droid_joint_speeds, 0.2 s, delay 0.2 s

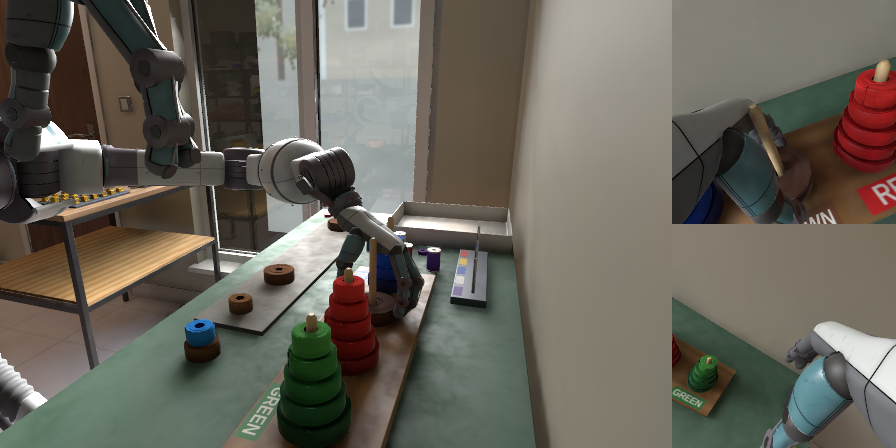R joints 136 46 -61 97 73 -101 45, 785 -230 1214, 0 0 -100, 100 0 0, 119, tips 21 -14 152, 30 130 154, 6 130 155. L joints 115 51 -75 95 70 -59 52, 880 192 898, -1 -33 -95, -100 2 0, 82, tips 22 -7 153, 29 -108 155, 5 -111 154. Torso joints 291. Base. Camera 1054 -468 1246, -32 90 -29, 94 33 -1

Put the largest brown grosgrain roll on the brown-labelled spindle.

[0.00, 0.00, 0.00, 0.00, 0.00, 0.00, 0.00, 0.00, 0.000, 0.000, 0.000, 0.000, 0.000, 0.000, 0.000, 0.000, 0.000, 0.01, 0.00, 0.01, 0.00, 0.01, -0.01, 0.00, 0.29, 0.001, 0.080, 0.002, 0.001, -0.041, 0.001, -0.004, -0.044, 0.002, 0.000, 0.000, 0.000, 0.00]
